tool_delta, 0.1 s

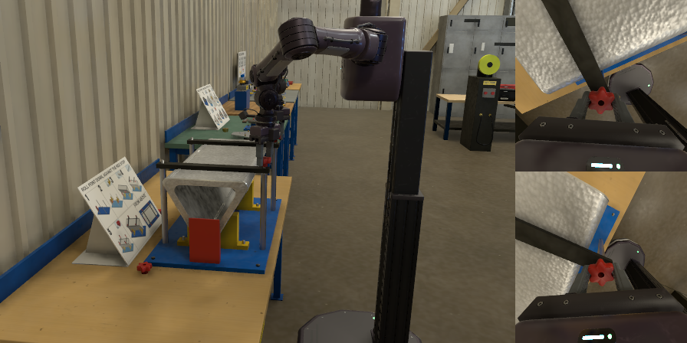R 77 397 1975, 0 100 0, 92 0 39, 42. L 29 397 1578, -1 100 0, 60 0 80, 42. Base. Camera 715, 0 27 96, 100 -2 0

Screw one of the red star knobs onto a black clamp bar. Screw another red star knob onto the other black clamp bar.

R498505504499500500490 L496499501500499500490 B500500500
